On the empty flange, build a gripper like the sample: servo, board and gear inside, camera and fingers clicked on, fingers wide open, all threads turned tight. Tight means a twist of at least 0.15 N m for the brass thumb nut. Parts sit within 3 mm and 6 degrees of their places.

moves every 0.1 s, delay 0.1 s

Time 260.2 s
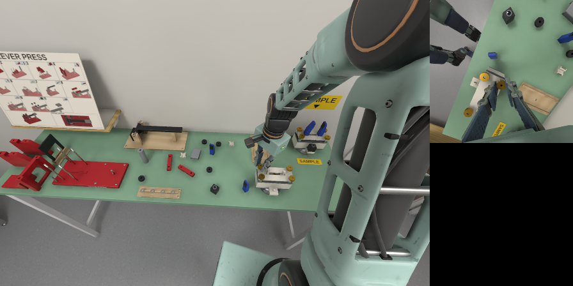C550 R546647345500600500457500590021e540510290

R500500500500559500500
R500500500500560500500
R500500500500558499500
R500500500500559499500
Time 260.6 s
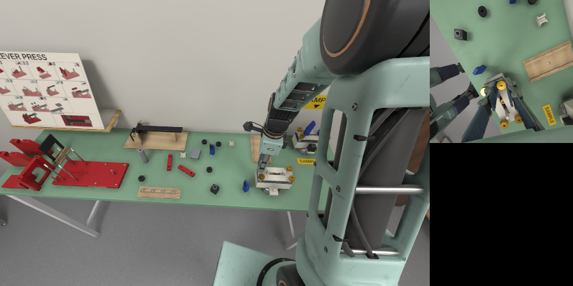C550 R546647345500600500544500590021e533510290

R500500500500560500500e488502501
R500500500500558500500
R500500500500558500500
R500500500500545499500
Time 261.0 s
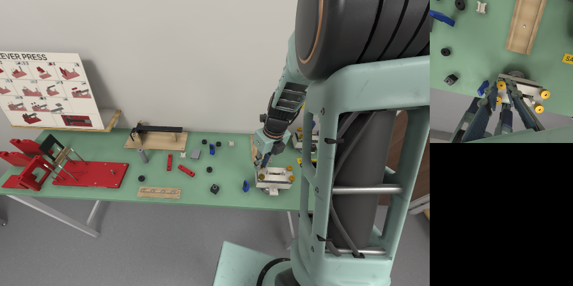C550 R546647345499600500595501532021e529511290

R500500500500522499500
R500500500500506500500
hold
hold
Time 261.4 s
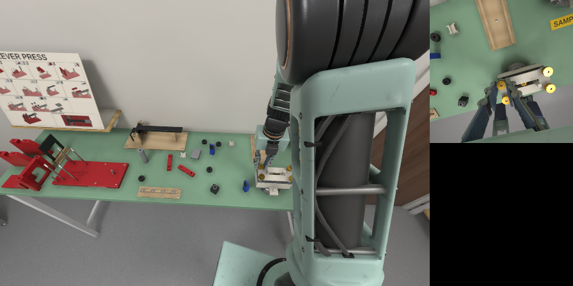C550 R546647345500600500600500491021e525512290

R500500500500500500510
R500500500500500500504
hold
hold
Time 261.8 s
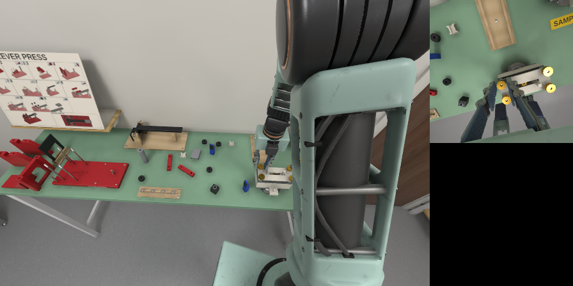C550 R546647345500600500600500491025e526512290

R500500500500486500500
R500500500500462500500
R500500500500446500500
R500500500500442500500
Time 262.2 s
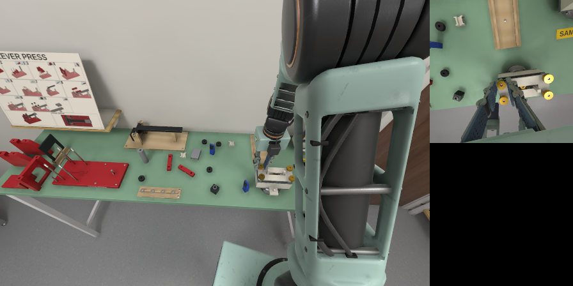C550 R546647345500600500596500528025e529511290

R500499500500442500500
R500499500500441500500
R500500500500440500500
R500500500500441500500
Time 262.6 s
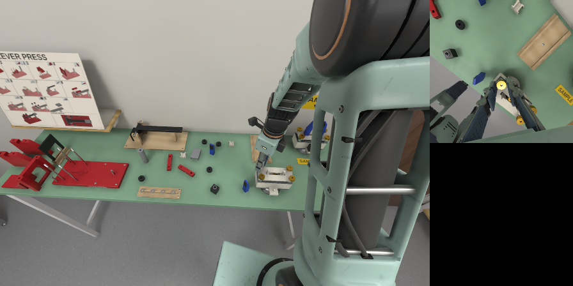C550 R546647345501600500538500593025e536510290

R500500500500442501500
R500500500499441501500
R500500500500440500500
R500500500500441500500
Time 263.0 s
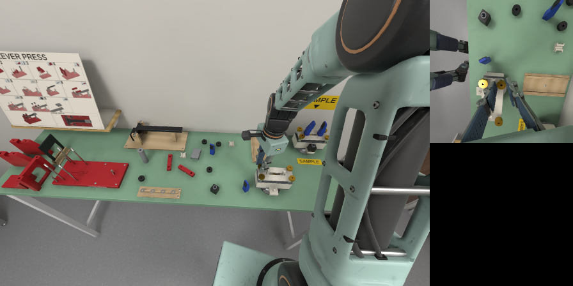C550 R546647345500600500451500587025e542510289

R500500499500442500500
R500501500500442500500
R500501500500441500500
R500500500499440500500
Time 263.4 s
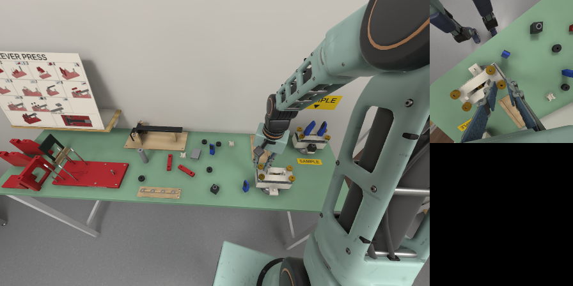C550 R546647345501600500401501517025e548510289

R500500500499442500500
R500500500500441500500
R500500500500441501500
R500500500500441501500
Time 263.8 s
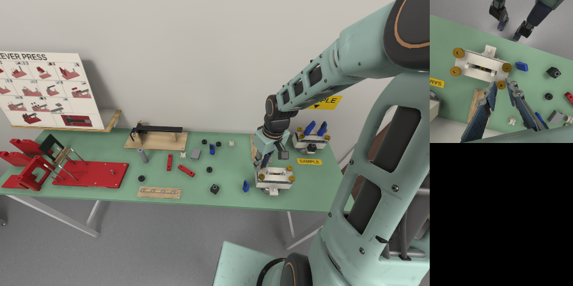C550 R546647345501600500425501434025e554510289

R500500501500441500500
R500500500500441500500
R500500500500441500500
R500500500500440500500
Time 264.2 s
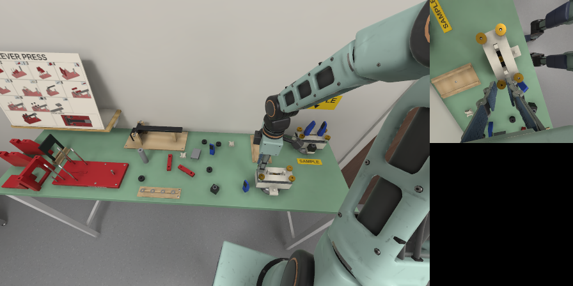C550 R546647345501600500505500400025e562512289

R500500500500441500500
R500500500500440500500e525508500
R500501499500441501500
R501500500500441501500
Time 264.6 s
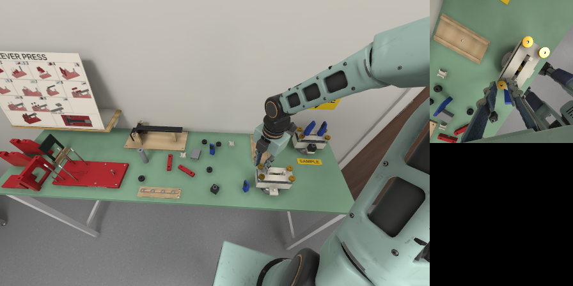C550 R546647345501600500581499442025e572515289

R500500500500441500500
R500500500500441500500
R500501500500455500500
R500500500500478500500
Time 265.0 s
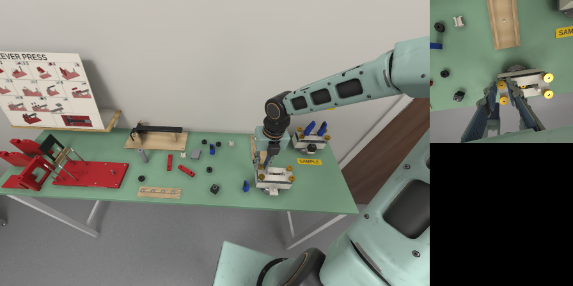C550 R546648345501600500597499525025e581520289

hold
hold
hold
R500500500500501500491
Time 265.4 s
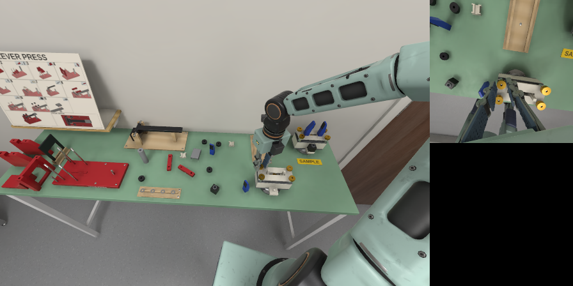C550 R546648345501600500593499536025e581520289

hold
hold
hold
R500500500500513500500
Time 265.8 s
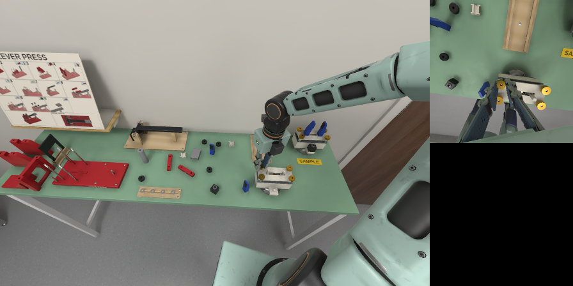C550 R546648345501600500594499535020e581520289

R500501500500537500500
R500501500500553500500
R500501500500558500500
R500501500500559500500
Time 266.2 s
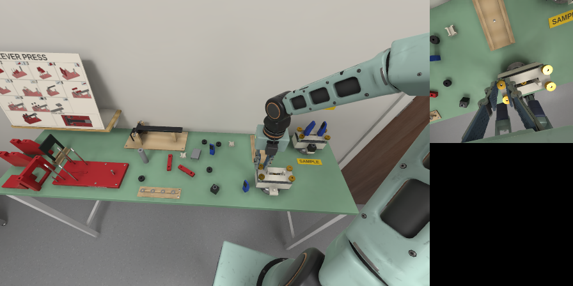C550 R546648345500600500597500478020e576517289

R500500500500560499500
R500500500500559499500
R500500500500559499500
R500500500500559500500
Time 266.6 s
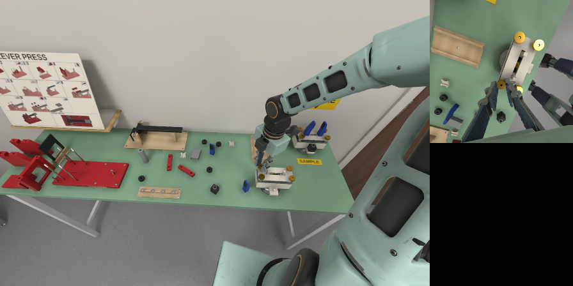C550 R546647345500600500532500405020e564512289

R500500500500559500500
R500500500499559500500
R500500500499559500500
R500500500500559499500
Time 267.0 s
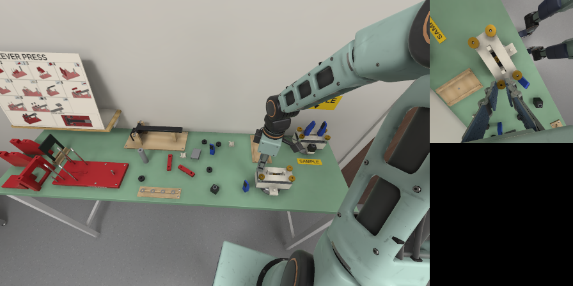C551 R546647345500600500446500416020e556511289

R500500500500560499500
R500500500500559500500
R500500500500558500500
R500500499500559500500
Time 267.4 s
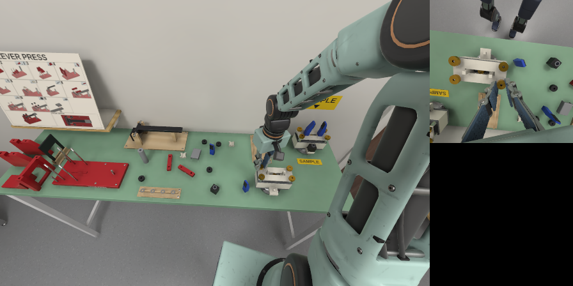C550 R546647345500600500402500479020e551510289

R500500499500559500500
R500500499500558500500
R500500500500558500500
R500500500500559500500
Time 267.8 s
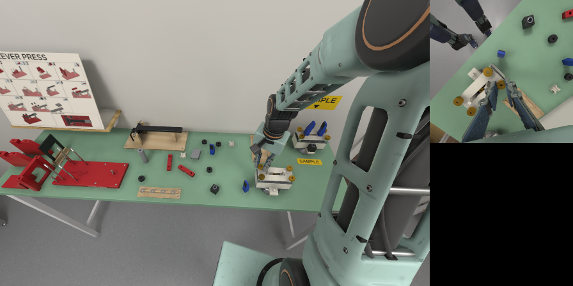C551 R546647345500600500429500571020e543510289

R500500500500560500500
R500500500500559500500
R499500500499558500500
R499500500499559500500
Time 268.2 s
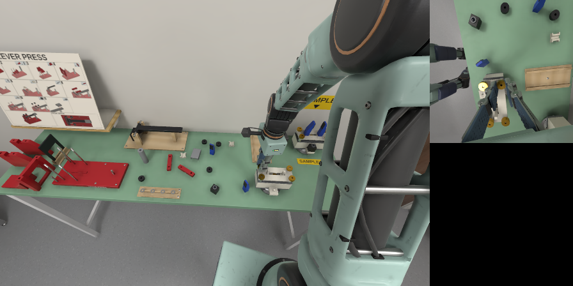C550 R546647345500600500512500599020e537510290

R499500500500559499500
R499500500500559499500
R500500500500559500500
R500500500500559500500
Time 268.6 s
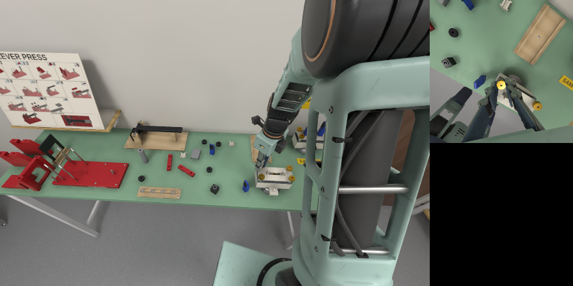C550 R546647345500600500585500553020e530511290

R500500500500559500500e486503501
R499500501500546499500
R500500501500522499500
hold
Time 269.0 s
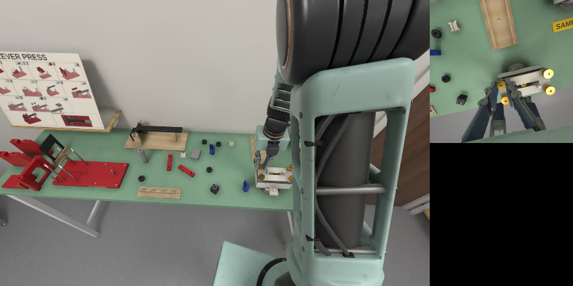C550 R546647345500600500600500491020e525512291

hold
R500500500500500500510
R500500500500500500505
hold
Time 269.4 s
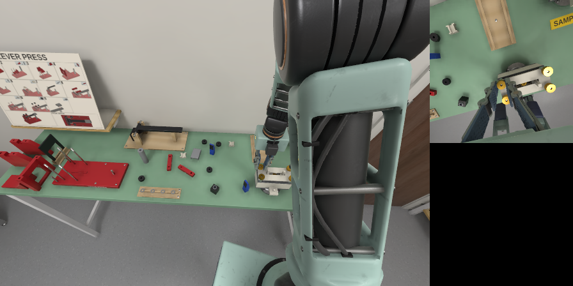C550 R546647345500600500600500491025e525512290

R500500500
R500500500500496500500
R500500500500475500500
R500500500500452500500
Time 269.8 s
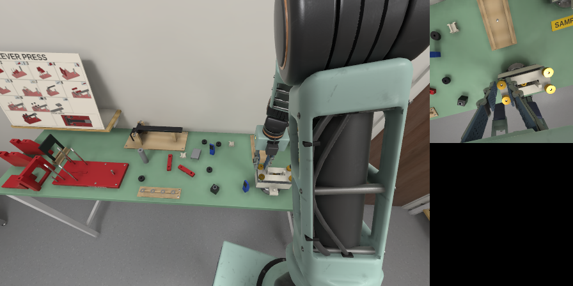C550 R546647345500600500600500506025e526512290

R500500500500442500500
R500500500500441500500
R500500500500441501500
R500500500500440501500
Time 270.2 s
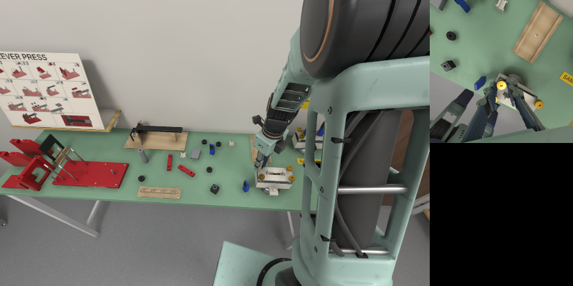C550 R546647345500600500558500582025e533510290

R501500500500441500500
R500500499500442500500
R500500500500442500500
R500500500500441500500
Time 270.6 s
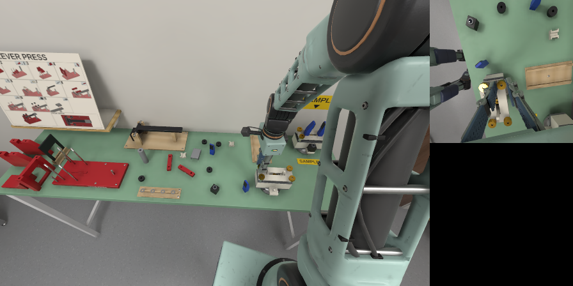C550 R546648345501600500472500596025e539510290

R500500500499442500500
R500500500499441500500
R500500500500440501500
R500500500500440501500
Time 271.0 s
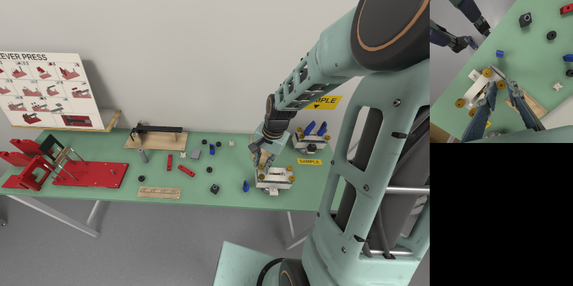C551 R546648345501600500408501539025e546510289

R500500500500440500500
R500500500500441500500
R500500500500441500500
R500500500500441500500
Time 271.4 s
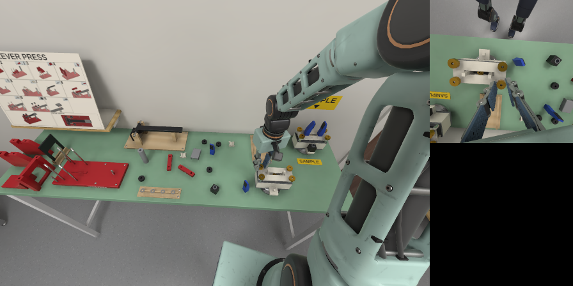C550 R546648345501600500412501452025e552510289

R500500500499441500500
R500500500499442500500
R500501500500441501500
R500500500500441501500
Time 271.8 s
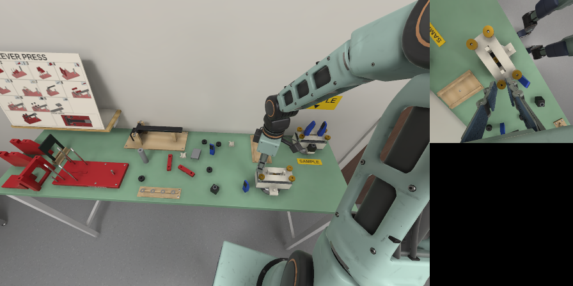C550 R546648345500600500483500401025e559511289

R500500500500441500500e521505499
R500500500500441500500
R500500500500441500500
R500500500500441501500
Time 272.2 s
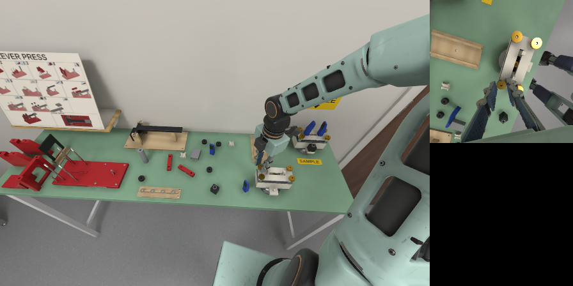C550 R546648345501600500567499425025e568514289

R500501500500441501500
R500501500500442500500
R500500500500442500500
R500500500500445500500
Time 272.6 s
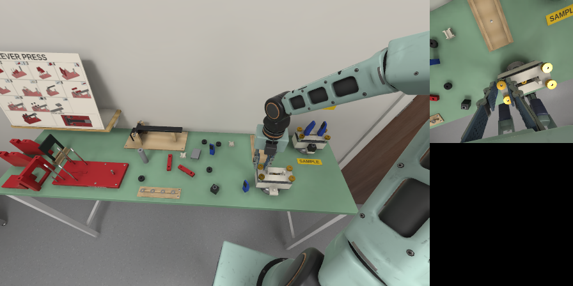C550 R546648345501600500600499494025e575517290

R501500500500465500500
hold
hold
hold
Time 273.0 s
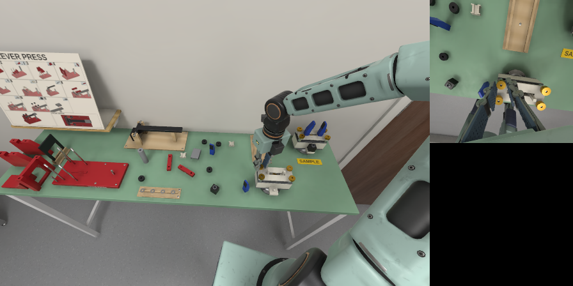C550 R546648345501600500594499535025e581520290

R500500500500500500484
hold
hold
hold
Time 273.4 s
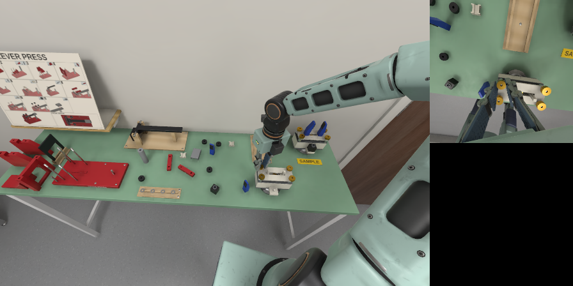C550 R546648345501600500594499535021e581520290

R500500500500504500500
R500500500500525500500
R500500500500548500500
R500500500500558500500
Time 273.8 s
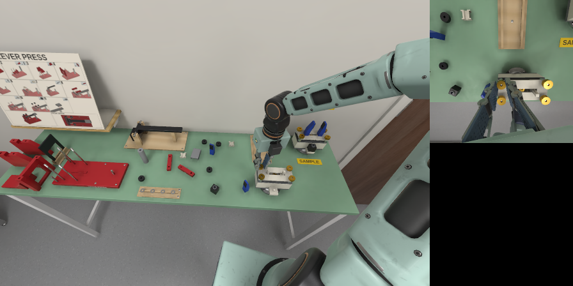C550 R546648345501600499600499499021e577518290

R500500500500559500500
R500500500500558500500
R500500500500559499500
R500500500500559499500
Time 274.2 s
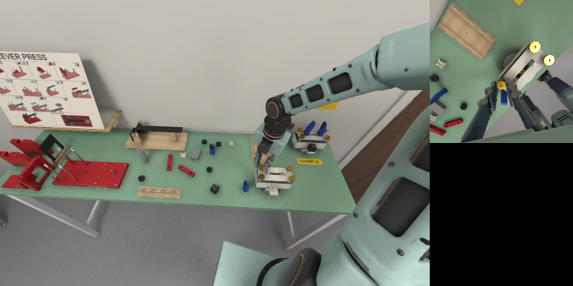C550 R546648345500600500562500421021e567514289

R500500500500559499500
R500500500500559499500
R500500500500559500500
R500500500500559500500
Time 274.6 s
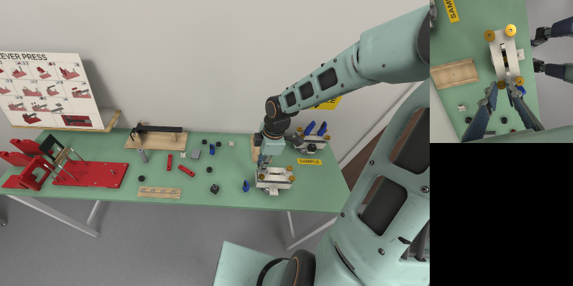C550 R546648345500600500488500401021e561512289

R500500500500559500500
R500500500499560500500
R500500500499559500500
R500500500500559500500
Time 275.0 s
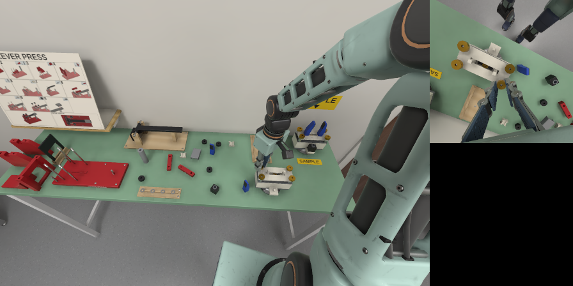C550 R546648345500600500409500458021e552510289

R500500500500558499500
R500500500500559499500
R500500500500558500500
R500500500500559500500
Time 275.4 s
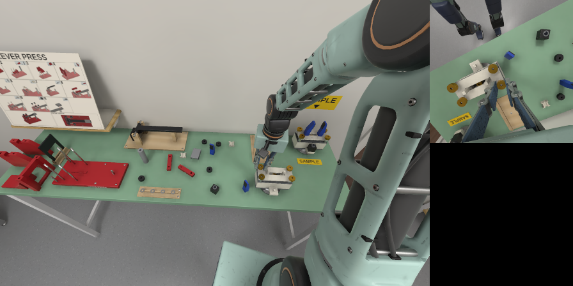C550 R546648345500600500411500545021e545510290

R500500500500558500500
R500500500500559499500
R500500500500559499500
R500500500500559500500
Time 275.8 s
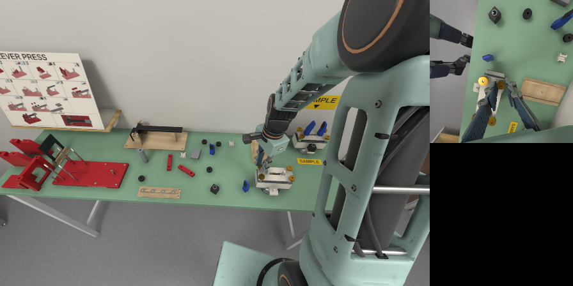C550 R546648345500600500479500598021e539510290

R500500500500559500500
R500500500500560500500
R500500500500559499500e488501501
R500500500500559499500
